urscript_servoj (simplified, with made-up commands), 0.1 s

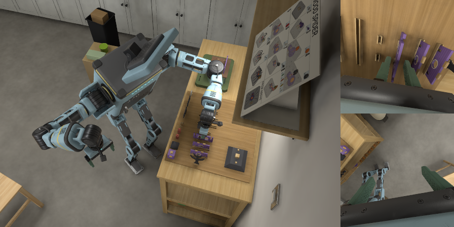R joints 170 77 -113 110 -66 115 -144, 356 -430 386, 1 1 -100, 0 -100 -1, 110. L joints 109 33 -97 94 86 -81 91, 516 153 86, -1 0 -100, 49 -87 0, 31. Torso joints 437. Base. Camera 1019 -601 1634, -41 38 -83, 69 72 -1
right: servoj([2.9615, 1.3475, -1.9729, 1.9268, -1.1555, 2.0101, -2.5091])
right: rq_move(0)
left: servoj([1.8966, 0.5729, -1.6929, 1.6453, 1.4985, -1.4114, 1.5965])
left: rq_move(184)
set_torso([0.437])
set_base([0.000, 0.000, 0.0000])

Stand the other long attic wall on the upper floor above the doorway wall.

left: servoj([1.8634, 0.5669, -1.7027, 1.6304, 1.4695, -1.3842, 1.5929])
set_base([0.000, 0.000, 0.0003])
